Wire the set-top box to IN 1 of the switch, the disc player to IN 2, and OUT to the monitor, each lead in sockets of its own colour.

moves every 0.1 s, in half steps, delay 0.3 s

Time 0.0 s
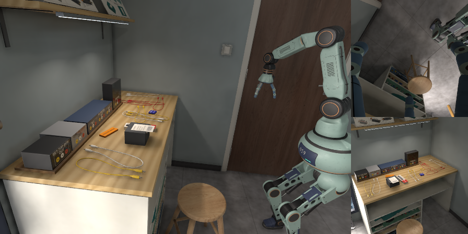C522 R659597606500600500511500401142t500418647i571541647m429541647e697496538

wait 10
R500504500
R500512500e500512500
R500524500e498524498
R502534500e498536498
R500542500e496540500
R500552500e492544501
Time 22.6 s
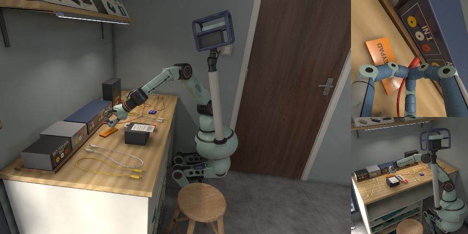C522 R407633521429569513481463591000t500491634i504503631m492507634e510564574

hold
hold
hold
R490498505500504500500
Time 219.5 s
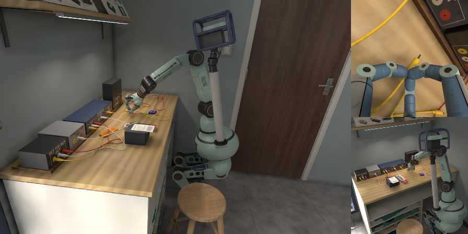C522 R427634583447583518488472595002t500488632i506502630m492505633e532543603

R498498498i492496494m512492490
R495486484502498502500t500509494i491496494m513492489
R491474467506498503500
R487462447508496503500t500510493i490496493m514491488
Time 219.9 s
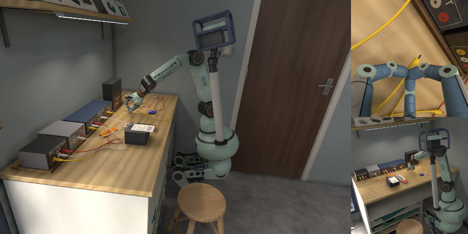C522 R427634583447583518488472595001t500489633i505502630m492505633e532543603

R480454430510496505500
R475454415513494507500
R470466409513494507500
R462488408513494509500
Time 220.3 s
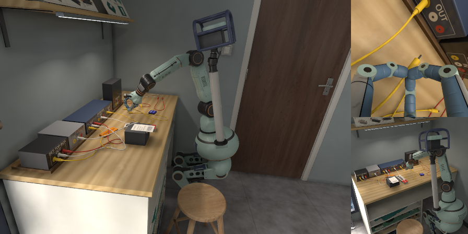C522 R425627574445581520486468594001t500489633i505502630m492506634e529544600

R456510408513492509500i490495493
R454526410511492509500t500511492i489494491m516489486
R455534416511492507500t500512491i487494490m517489484
R460538432509492507500t500514490i486493488m519488482
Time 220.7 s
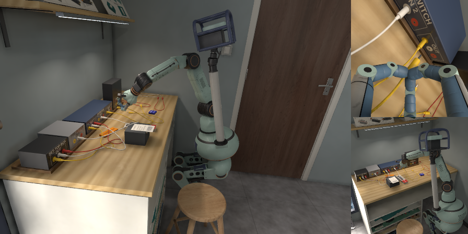C522 R416622552439575526484456588001t500489633i505502630m493506634e520550588

R468536453507494507500
R478530476505496507500
R487526493504496504500t500512491i487493490m517488484
R494514501t500510493i490495493m514490488
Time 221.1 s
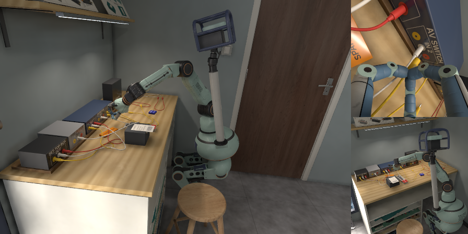C522 R408629538435570528482449584001t500490633i505502630m493506634e510561575

hold
hold
R490502501498502498500
R480504502498504496500
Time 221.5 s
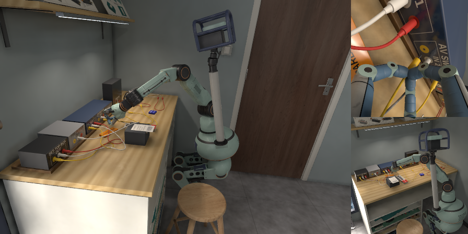C522 R405633536432568529482447583001t500490633i505502630m493506634e509563574

R480504502500504498500
R484500503
R488500503
R488500501
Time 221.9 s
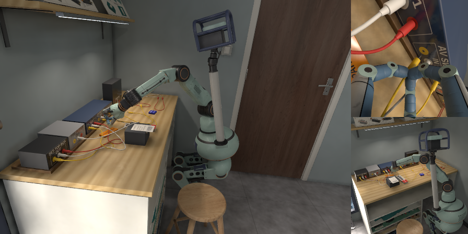C522 R403634537434569529482448584001t500490633i505502630m493506634e507565573

hold
Rt500512492i488494491m516489486
R496500502t500513490i487493489m518488483
Rt500514489i485492487m519487481
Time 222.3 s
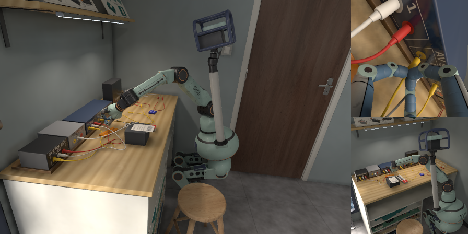C522 R401634537434569530483448583000t500490633i505502630m493506634e505567572

R494500501
R486500503500500498500
R478498504500500496500
R480500502
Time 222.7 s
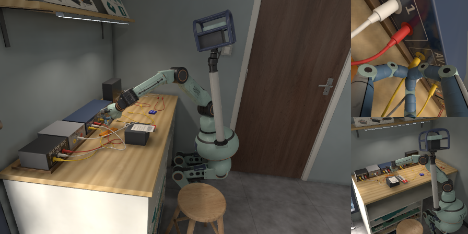C522 R400634537434569530483448583000t500490633i505502630m493506634e505567572

R488502503498500498500
R498500502
R504500500
R506500501
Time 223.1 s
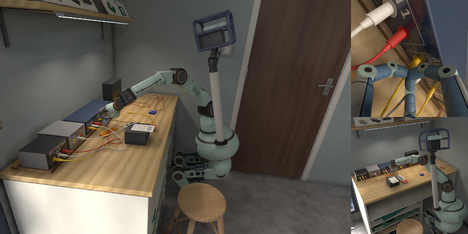C522 R398634537436571530482448583000t500490633i504502630m493506634e504569572

hold
hold
hold
Rt500511493i489495492m515489487
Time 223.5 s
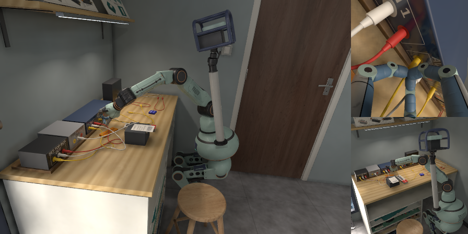C522 R399634537436571529481449584000t500490633i505502630m493506634e504568572

Ri490495492m514490487
hold
Ri489495492m514489487
hold
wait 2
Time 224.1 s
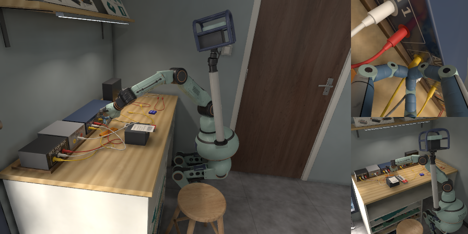C522 R399633537436571529481449584000t500490633i505502631m493506635e504568572

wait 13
R498500500
Rt500504495i496499495m507494491
Rt500493498i508505500m494501496
Rt500486501i515510502m487505498
R500490498t500486501i515510503m486506500
R504482498m489506502
R511478507t500497499m493503501
R518478522498498498500m498501500
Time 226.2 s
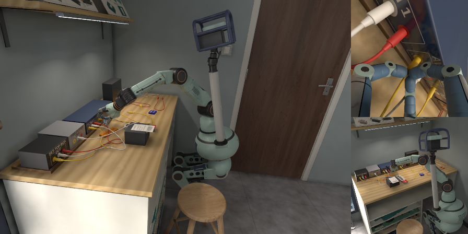C522 R399633537436571529481449584017t500481633i514508632m487508631e504568572

R530484547494496497500
R540492570492494495500t500501500
R547496581490494495500
R551498585491494493500
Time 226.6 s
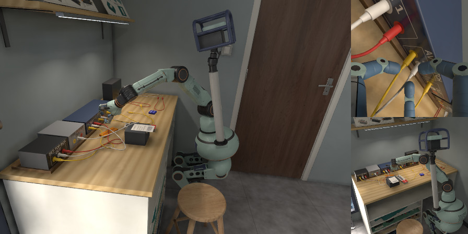C522 R402629540436572528480450584033t500475632i521512633m478512633e509561578

R550500587491494493500
R550500587491494493500
R551500585491492493500
R550500587491492493500
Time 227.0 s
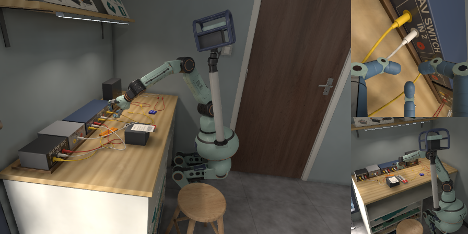C522 R412628558437575520474456586032t500476632i521512633m479512633e521549593

R550500587491494491500
R549504585493494491500
R542518572493494493500
R535528559493494493500
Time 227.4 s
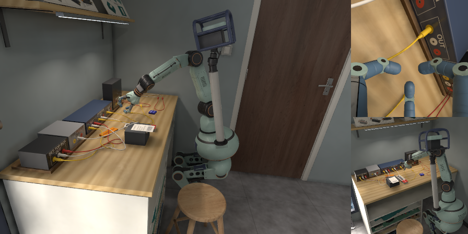C522 R423628577440579510467464587032t500476632i521512633m479512633e535541604

R524530544494496495500
R516526528498496496500
R507516513500498498500
hold
